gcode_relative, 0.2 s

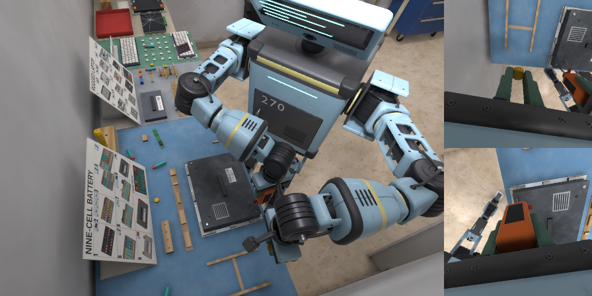R 359 82 221, -1 -2 -100, 81 -58 0, 42. L 540 179 324, 0 -1 -100, -73 -69 0, 18. Base. Camera 776 146 988, -51 -30 -81, -56 83 5

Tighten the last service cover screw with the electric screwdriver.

T1 G91 G1 X0.3 Y-0.3 Z12.0 A-0.3 B-0.2 C0.4 S29.7
T2 G91 G1 X0.0 Y0.0 Z0.0 A0.0 B0.0 C0.0 S0.0
